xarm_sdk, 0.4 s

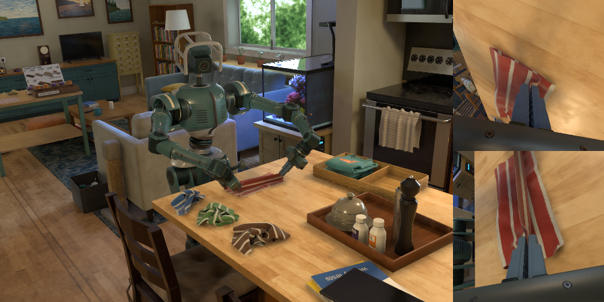R 512 -134 46, -31 68 -66, 90 -2 -44, 3. L 520 118 38, -41 -48 -78, 89 -4 -44, 2. Base. Camera 1977 -1176 843, -78 53 -33, 57 82 -5
right.set_servo_cartesian([511.8, -133.7, 45.9, -146.5, -37.1, 67.0])
right.set_gripper_position(22)
left.set_servo_cartesian([519.7, 117.6, 38.1, -150.2, 26.5, 102.1])
left.set_gripper_position(17)
base.move(0.0, 0.0, 0.0)

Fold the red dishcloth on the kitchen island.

right.set_servo_cartesian([524.2, -134.0, 27.6, -144.0, -34.9, 66.4])
right.set_gripper_position(39)
left.set_servo_cartesian([530.3, 117.6, 22.0, -147.6, 25.7, 103.2])
left.set_gripper_position(0)
base.move(0.1, -0.1, 0.0)
